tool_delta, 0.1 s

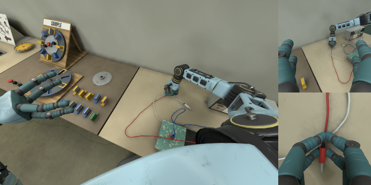R 228 632 443, -13 99 -8, -53 0 85, 0, tips 19 -2 131, 19 7 133, -19 8 130, -19 -16 131. L -242 249 181, 78 16 61, 61 4 -79, 112, tips 19 66 131, 19 -66 131, -19 -66 131, -19 66 131. Base. Camera 650, 0 81 58, 100 0 0

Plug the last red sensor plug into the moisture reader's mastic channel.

R501501497500500500501t500533473i500452451m500457460r500548461 L500499500 B500500500
